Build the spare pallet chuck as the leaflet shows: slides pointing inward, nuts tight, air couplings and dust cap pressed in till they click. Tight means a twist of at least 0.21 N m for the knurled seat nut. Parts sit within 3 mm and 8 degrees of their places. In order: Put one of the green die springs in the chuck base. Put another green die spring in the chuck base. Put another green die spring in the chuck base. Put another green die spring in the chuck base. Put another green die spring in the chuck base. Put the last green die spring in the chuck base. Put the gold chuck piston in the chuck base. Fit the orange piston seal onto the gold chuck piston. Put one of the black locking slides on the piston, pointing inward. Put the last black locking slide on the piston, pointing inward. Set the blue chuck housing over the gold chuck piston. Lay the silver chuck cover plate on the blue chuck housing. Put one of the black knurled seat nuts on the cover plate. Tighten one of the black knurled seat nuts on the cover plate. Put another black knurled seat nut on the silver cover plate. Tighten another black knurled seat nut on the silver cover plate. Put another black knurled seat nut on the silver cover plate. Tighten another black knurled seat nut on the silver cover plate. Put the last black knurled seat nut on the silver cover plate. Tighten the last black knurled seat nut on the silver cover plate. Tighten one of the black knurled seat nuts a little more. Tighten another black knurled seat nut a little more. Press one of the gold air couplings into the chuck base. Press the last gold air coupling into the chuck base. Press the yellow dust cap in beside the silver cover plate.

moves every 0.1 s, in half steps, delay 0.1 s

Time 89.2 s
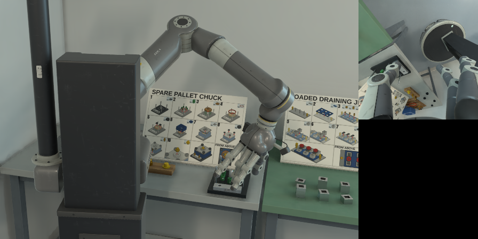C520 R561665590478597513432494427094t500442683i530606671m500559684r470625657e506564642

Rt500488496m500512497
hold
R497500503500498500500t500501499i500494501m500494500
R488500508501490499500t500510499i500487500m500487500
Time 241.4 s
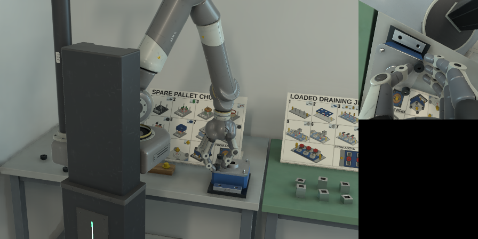C520 R542681640497600500401497488028t500475675i530522678m500526678r470523678e508524612

R500500497500592500500t500499500i500499500r500501500
R497500497500606500500t500503499i500498499m500497499r500499499
R497500497500612500500t500502500i500499500m500497500r500498500
R497500497500612500500t500499500m500496500
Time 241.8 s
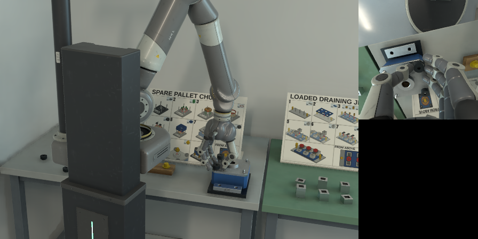C520 R542681639497600502418497557026t500476675i530519678m500526678r470521677e506523615

R496500498500612500500m500496501
R497500500500614500500m500496500
R497500500500614500500t500504499i500498500m500499500
R496500498500612500500t500511497i500496498m500497498r500497499
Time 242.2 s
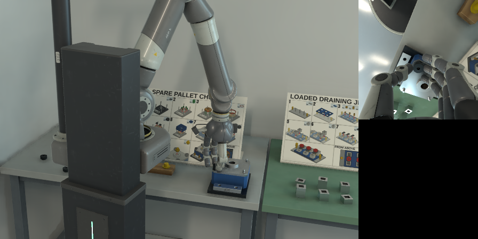C520 R541681639500600504491496599025t500475676i530518678m500523679r470519678e502523619

R497500500500612500500t500515495i500493497m500494497r500494498
R499500501500612500500t500514495m500493497
R498500504500612500500i500495499m500491498r500495499
R500500506500614500500t500511496m500490497
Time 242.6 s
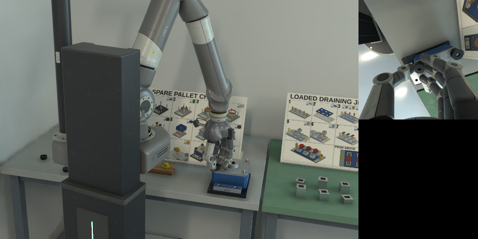C520 R540681639502600503570496572021t500480675i530512675m500524678r470514676e498523625

R501498504500614500500
R501498504500612500500e468510551
R501500504500612500500t500510497
R503500506499612499500t500509497m500490497
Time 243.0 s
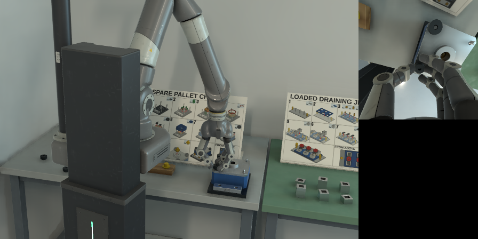C520 R540681640503600500600497493021t500480675i530510676m500524678r470512676e492524634

R503498503499612499500t500507498i500501501r500501501
R503500503500612500500m500492498
R503500503500612500500t500505498i500502501m500493498r500502500
R504500502500612500500t500504499i500502501r500502500
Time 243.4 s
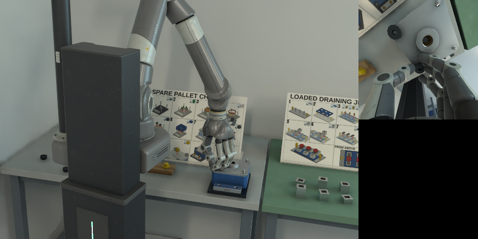C520 R541681640502600497559497419021t500480675i530511676m500525678r470513677e486529646

R503500500500612500500t500502499m500494498r500502500
R503500500500614500500i500502501m500494499r500502501
R503500500500614500500
R501500499500612500500m500493498
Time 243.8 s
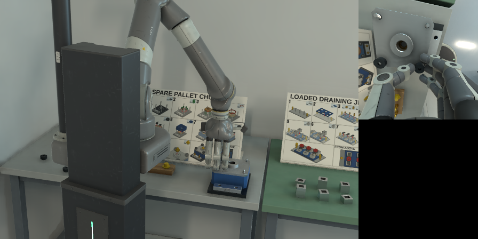C520 R541681640500600497487497401022t500480675i530513677m500525678r470514677e479537659

R501500499500612500500i500501500
R501500499500614500500m500492498
R501500499500612500500
R501500499500610500500t500504499i500499500
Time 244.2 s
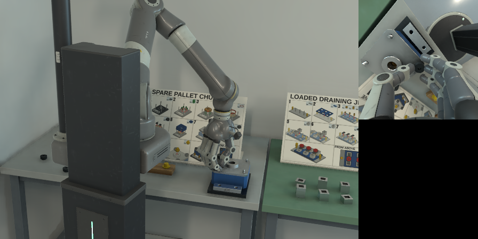C520 R542681640497600498411497455022t500479675i530514677m500525678r470515677e474548671

R499500499500598500500t500505499r500499500
R500500500500580500500
R500500500500546500500
R500500500500516500500t500504499m500494498
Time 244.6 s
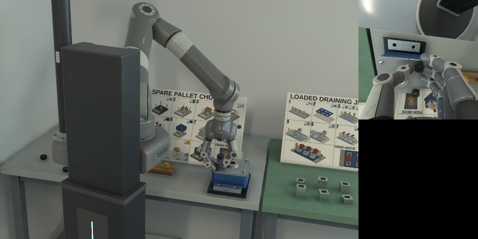C520 R542681640497600500401497517022t500479676i530513677m500524679r470515677e471559679

Rt500503499i500501500m500495498r500501500
Rt500502499i500502500r500502500
Rt500501500i500501500m500497499
R500500500500496500500t500501500m500499500r500499500
R500500500500492500500t500499500m500501500r500499500
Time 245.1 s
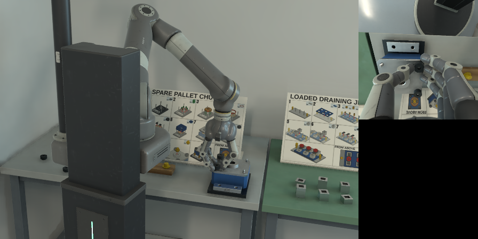C520 R542681640497600500403497525023t500478676i530514677m500524678r470515677e470560680

R500498500500490500500t500498500i500501500m500502500r500501500
R500496500500486500500t500497500i500503500m500503500r500504500
R500490500500462500500t500496500i500505500m500504500r500505500
R499488501500432500500t500494500i500512501m500505500r500510501e509452465
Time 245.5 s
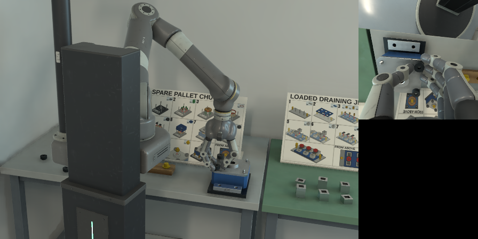C520 R542680640497600500402497517026t500477676i530515677m500526679r470516677e470559679

R499492501500408500500m500502500r500509501
R500498503500394500500m500499500
R500500503500388500500i500504500r500504500
R499498501500386500500
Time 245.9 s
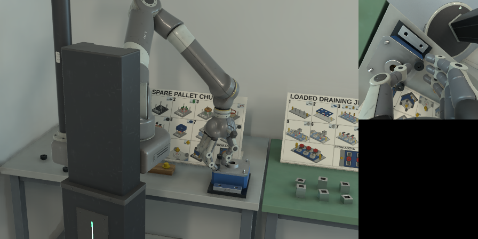C520 R542679640497600499411497454035t500471676i530526678m500530679r470526678e473548671

R497498503500386500500
R496500501500388500500
R497500500500388500500
R497498500500388500500
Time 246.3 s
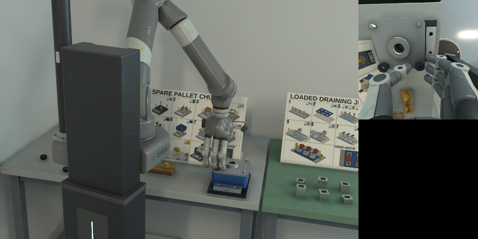C520 R541679641499600497479497402034t500471676i530527678m500528679r470528678e478536659

R497498500500388500500
R496500498500388500500
R497500497500386500500
R497500497500388500500
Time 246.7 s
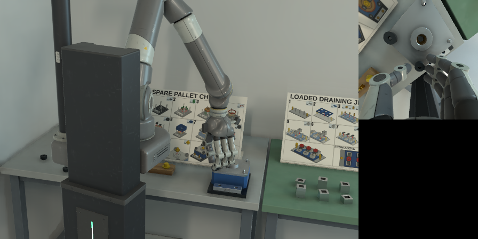C520 R541679640502600497561497421034t500471676i530528678m500528679r470528678e484528645

R499500496500388500500
R500500497500388500500
R501500499500388500500
R500498497500388500500
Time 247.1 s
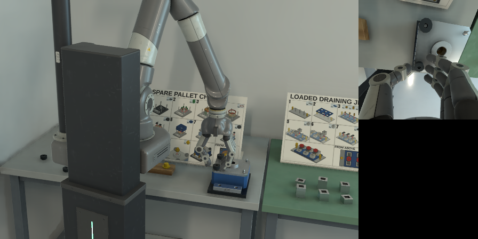C520 R540679640504600500600496496034t500471676i530527678m500528679r470528678e490524634

R502498496500388500500
R503500497500388500500
R503500497499388501500
R501500499500388503500
